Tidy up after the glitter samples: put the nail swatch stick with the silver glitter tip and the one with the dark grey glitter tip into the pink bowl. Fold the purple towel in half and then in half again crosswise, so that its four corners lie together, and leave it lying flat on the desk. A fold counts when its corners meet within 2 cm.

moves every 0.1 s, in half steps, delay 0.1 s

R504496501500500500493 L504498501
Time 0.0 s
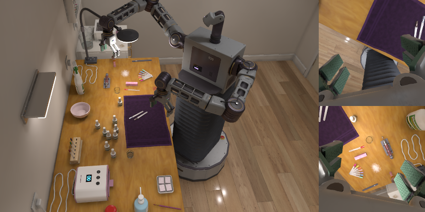C545 R423777650501600500423500564112e491716725 L511798538500600500423500564112e604757501

R485482487494492501500
R453458468482480504488
R440442463474476504500 L502496500
R445434468472476504492
R457426481470478505500
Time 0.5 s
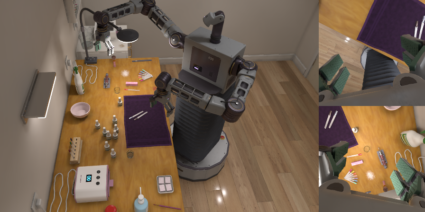C545 R413768643500599486415507552096e485722723 L511798538500600500423500564112e604757501

R470420493468482505493e485526497
R482414504465484506500
R491414512465486506492
R497414521464488504500
R505414530464488504493
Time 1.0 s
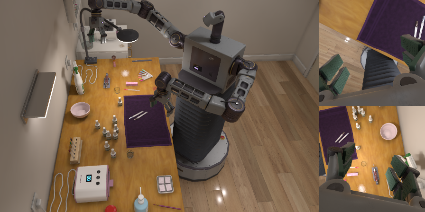C545 R405746643500590456407516533077e482729724 L511797538500600500423500564112e604757501

R514414540464490504500e517510519
R522412550466492502492e523504521
R530414559466492502500e524508523
R536418567466494502493e527510527
R542430574467494500500e534514529
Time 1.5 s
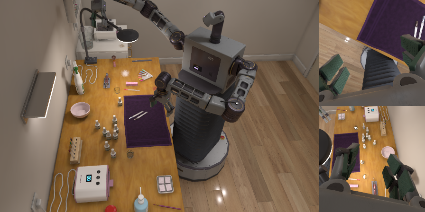C545 R409723656503570429404523518060e488732730 L511797538500600500423500564112e604757501

R547442579471494499500e540512530
R551456585477496497500e542512529
R556468589481498496500e546514530 L502498500
R557484591485500495500e552516531
R557498591488502495500e556518530
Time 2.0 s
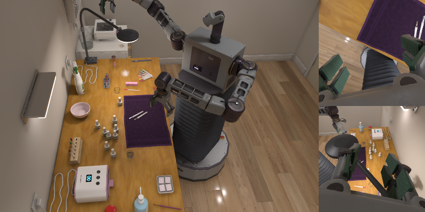C545 R422710679506550414404528510056e501736740 L511798538500600500423500564112e604757501

R556518588494504491500e558518527
R553536584497508486500e564520526
R539556569502514483500
R521570544506520480500
R505582519507524478500e540540513
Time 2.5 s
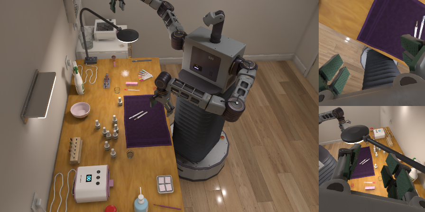C545 R434720701503546411410539517056e520742748 L511797538500600500423500564112e604757501

R491584498507526478500e516562508
R481584480509528477500e499572504
R476584467511528479500e496566499 Le497504503
R474584459514528480500e502536500
R475586455516528482500
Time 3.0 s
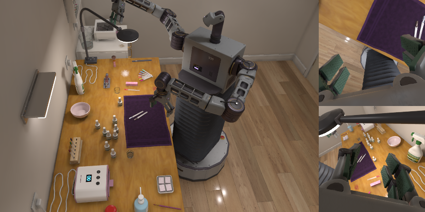C545 R429744697490553416427554542056e525758750 L511797538500600500423500564112e604758501

R479590454519526483500
R481590453519524485500
R485592454523522486500
R492596457527520485500
R501596461530518489500
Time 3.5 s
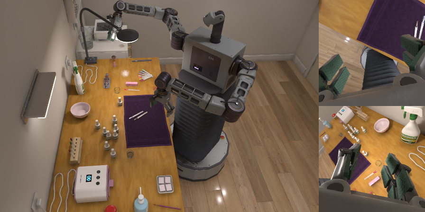C545 R423770684482570431448553567056e529755750 L511798538500600500423500564112e604757501

R509594467533514490500
R518588471535510492500
R525588474537508493500
R521566483530506495500
R511528493
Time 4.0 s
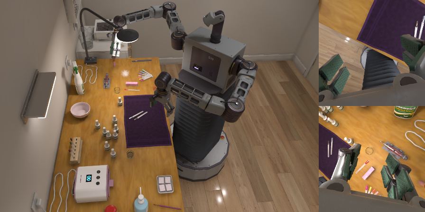C545 R427796675483589458460532586056e526743749 L511798538500600500423500564112e604757502

hold
hold
hold
hold
R504496499
R506494499
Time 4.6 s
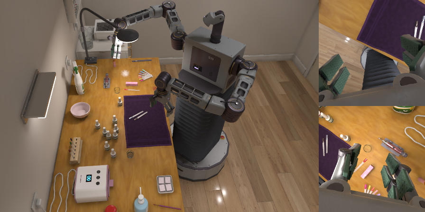C545 R427798675483590461460530587056e525741749 L511797538500600500423500564112e604757502

R506492499
hold
R502496501
hold
R504498501502500500500
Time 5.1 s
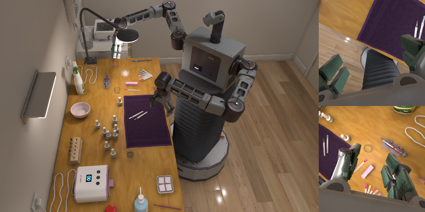C545 R427798675483590461460530587056e525741749 L511798538500600500423500564112e604757502

R528506504512504497500
R555516506524508496500
R556532501532506497500
R540550495534504496500e468466485
R523566484534500494500e435474478
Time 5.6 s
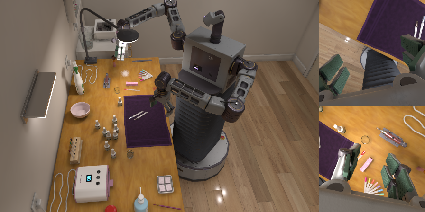C545 R436802676483596476464517592056e527734748 L511797538500600500423500564112e604757501

R512570474533498492500e411484472
R514566462534494494500e400494466
R517558449534490498500e392510460
R526544434531488501500
R533532422528484504500
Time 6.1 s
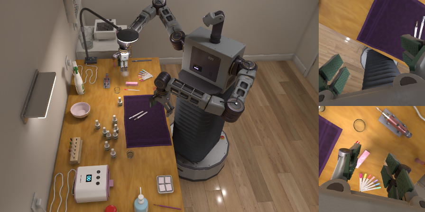C545 R440821667488599507461489591056e505731740 L511798538500600500423500564112e603757502

R538518417524484505500
R538510417520484506500
R536506418515486505500
R536506418511486504500
R535506414509486502500
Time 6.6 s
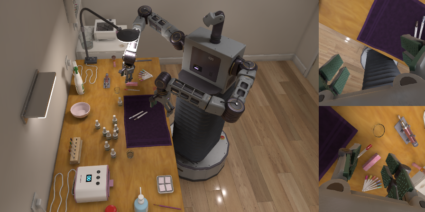C545 R449827645482595526450469580056e480744725 L511798538500600500423500564112e604758502

R535510412504488501500
R530516411502490500500
R526526410498494499500
R522536411493496496500
R522546412488498491500
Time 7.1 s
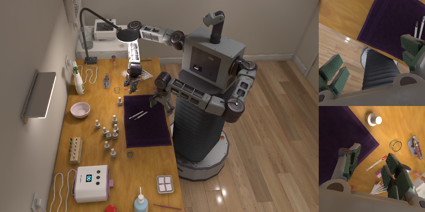C545 R457832621479594527442465574056e464763705 L511798538500600500423500564112e604757502

R524550418483500488500
R529554423478500485500
R539554429475498481500
R552546441473496480500
R555534454473496482500
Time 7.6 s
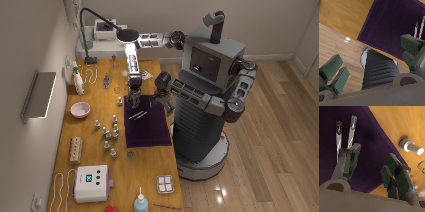C545 R465846598491599512438485577056e461776691 L511798538500600500423500564112e604757502

R534516478483498490500
hold
hold
R500496502
hold
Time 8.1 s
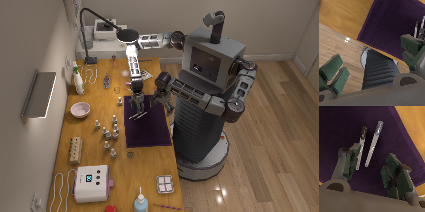C545 R472851592500600500436500577056e461779691 L511798538500600500423500564112e603757502

hold
hold
R502498501
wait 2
R502502500500498500481
R502508500500498500463
R502514500
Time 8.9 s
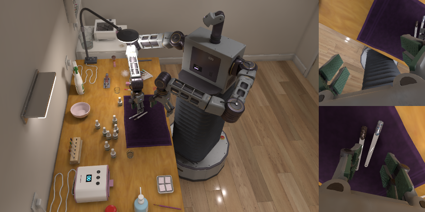C545 R472852592500600500435500576045e461779691 L511798538500600500423500564112e603757502

R502518500
R502528500
R504536499
R504532499500498500500
R502520500
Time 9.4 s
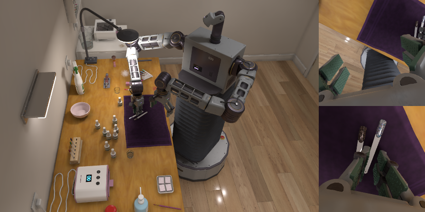C545 R472860592500600500435500576019e462781690 L511798538500600500423500564112e603757502

R502506501
hold
R502500501
hold
R502500501500500500490
R502500501500500500490
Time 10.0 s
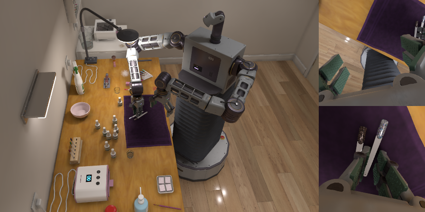C545 R472862592500600500435500576019e462782690 L511798538500600500423500564112e603757502

R502498501500500500492
R502498501500500500495
R502498501500500502495
R502498501500500502495
hold
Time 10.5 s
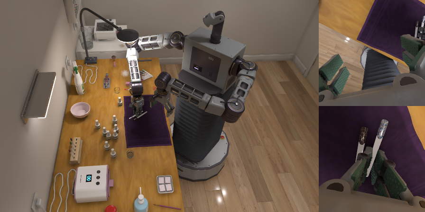C545 R472862592500600500435500576010e462782690 L511798538500600500423500564112e603757502

hold
R496458501
R488418501
R482404500
R474416502
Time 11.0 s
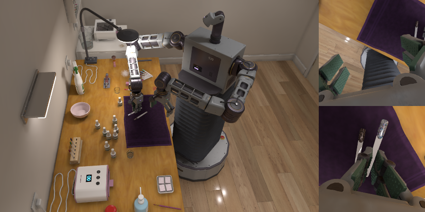C545 R470851592499600500435500576010e462779691 L511798538500600500423500564112e603757502

R455430500497504505500
R436448501494506510500
R416468501493508512500
R402482503490510517500
R392488503488510519500
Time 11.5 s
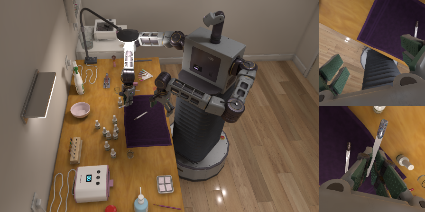C545 R453838592492600496439499579010e461773695 L511798538500600500423500564112e603757502

R390490503488510519500
R390490503490512519500
R389490501490510519500
R389492501488510519500
R389492501488510519500e496498491
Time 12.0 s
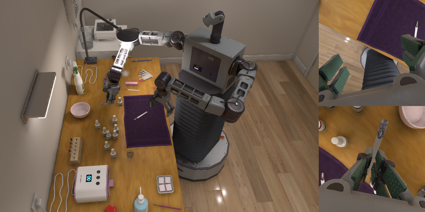C545 R422836592476596487447498585010e462770697 L511798538500600500423500564112e604757502

R389492501488510519500
R387490502489510521500
R390490503489510521500
R390490503488510519500
R391490501488510519500
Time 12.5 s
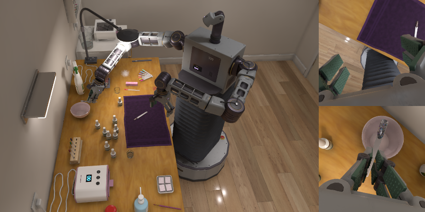C545 R390835593459589481456499590010e461771694 L511798538500600500423500564112e604757501

R398490502490510519500
R439494502495506514500
R482496500
R502494500499502502500
hold
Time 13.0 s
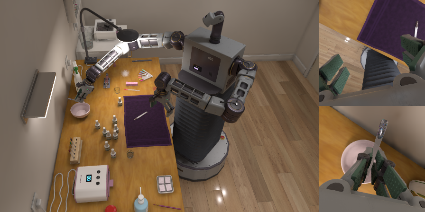C545 R372834593449583478461500592010e459775689 L511798538500600500423500564112e604757501

hold
hold
hold
R504496499
R503496497
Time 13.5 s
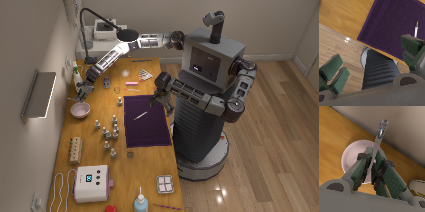C545 R373834593449583478461500592010e460775689 L511798538500600500423500564112e604757501

hold
hold
hold
R502522500
R500546498
R498558499
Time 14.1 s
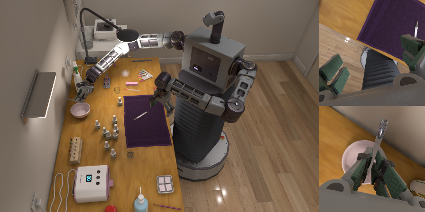C545 R372836593449583478462500592010e459775688 L511798538500600500423500564112e604757501

R496554499
R500550498
R502542500
R502530500
R502520500e499506486
